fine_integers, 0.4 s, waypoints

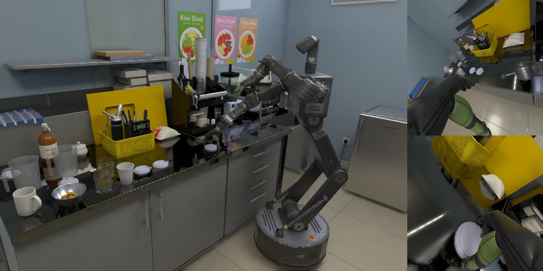R 603 -16 13, -3 -9 -100, 89 -46 1, 57, tips 15 -3 124, 14 94 125, 6 44 74, -10 40 66, -21 39 60. L 427 228 389, 0 0 -100, -100 0 0, 96, tips 15 12 123, 21 -106 124, 4 -106 125, -13 -107 122, -28 -104 102. Base. Camera 641 1730 707, 1 -94 -33, -100 -1 2
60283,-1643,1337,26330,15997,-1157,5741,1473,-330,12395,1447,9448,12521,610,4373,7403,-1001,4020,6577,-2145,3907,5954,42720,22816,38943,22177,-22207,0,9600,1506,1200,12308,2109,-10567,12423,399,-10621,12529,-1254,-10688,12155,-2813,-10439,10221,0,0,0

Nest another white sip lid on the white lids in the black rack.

60220,-1652,1680,26317,15985,-1161,4102,1571,502,12483,1491,9028,12649,611,4378,6995,-999,4019,6166,-2044,3958,5570,42709,22830,38950,22184,-22215,-18,9600,1506,1196,12310,2109,-10566,12423,399,-10620,12529,-1254,-10688,12155,-2814,-10438,10221,-6,-4,-1
